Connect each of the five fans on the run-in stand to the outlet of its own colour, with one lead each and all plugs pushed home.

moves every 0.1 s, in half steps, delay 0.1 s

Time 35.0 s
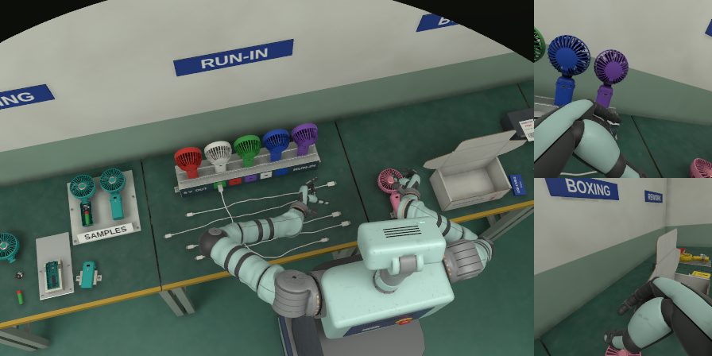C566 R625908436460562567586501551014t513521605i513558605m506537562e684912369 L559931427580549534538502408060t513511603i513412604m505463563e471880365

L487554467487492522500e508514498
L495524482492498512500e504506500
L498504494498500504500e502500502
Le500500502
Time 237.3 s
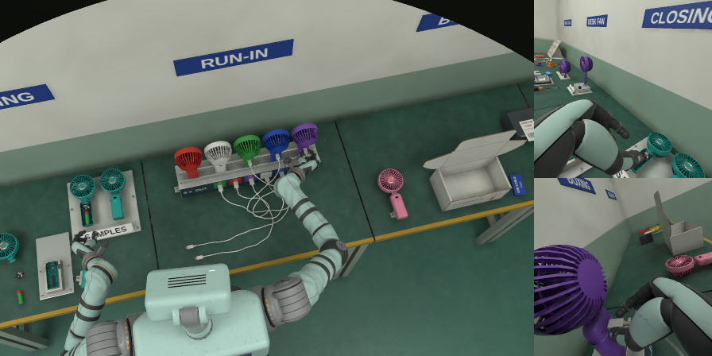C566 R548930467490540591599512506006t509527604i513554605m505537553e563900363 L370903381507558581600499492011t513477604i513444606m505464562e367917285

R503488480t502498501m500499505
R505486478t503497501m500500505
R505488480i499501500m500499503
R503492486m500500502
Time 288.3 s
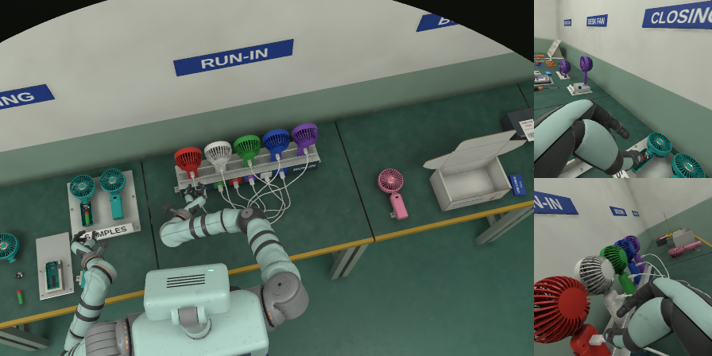C566 R450923429481533593598500520010t513523605i513555605m505537562e500884384 L370903381507558581600499492011t513477604i513444606m505464562e367917285

R516458445464498491500e497408532
R516456445464498491500e497410524
R518458443464500491500e499424516
R518458445464500491500e506436512
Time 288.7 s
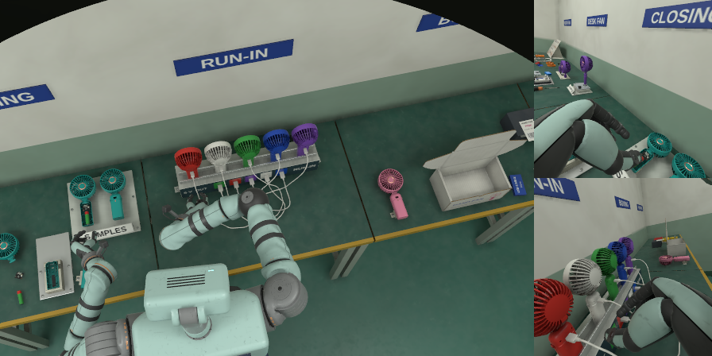C566 R453915416481557580597500523010t513523605i513555605m505536562e501865392 L369903381507558581600499492011t513477604i513444606m505464562e367917285

R516462451468498493500e508450508
R514470460474500495500e504464504
R507482478484500495500
R502492492494500498500
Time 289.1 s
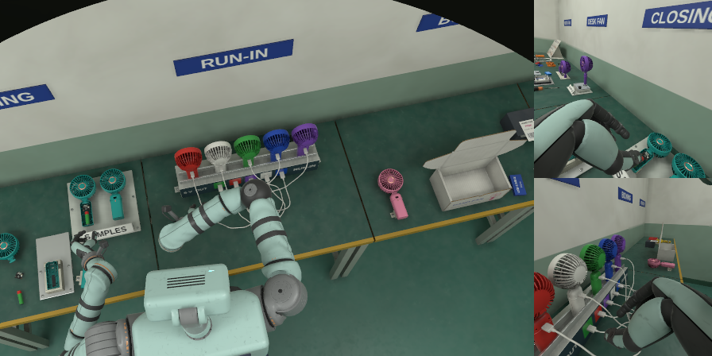C566 R456909406484573566597500524010t513523605i513555605m505536562e503853394 L370903381507558581600499492011t513477604i513444606m505464562e367917285

hold
hold
hold
hold
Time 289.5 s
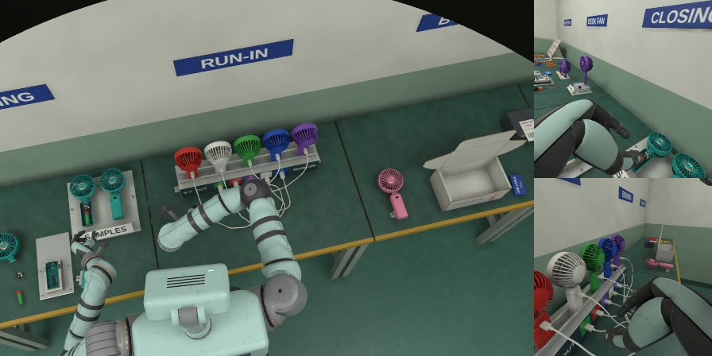C566 R455908406484574565597500524010t513523605i513555605m505536562e503852394 L369903381507558581600499492011t513477604i513444606m505464562e367917285

hold
hold
hold
hold
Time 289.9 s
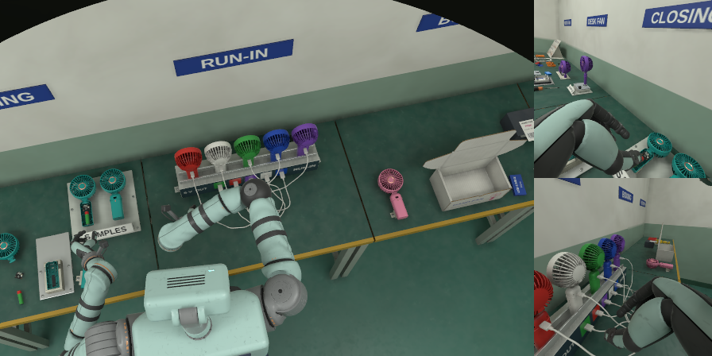C566 R455908406484574565597500524010t513523605i513555605m505536562e503852394 L370903381507558581600499492011t513477604i513444606m505464562e367917285

done
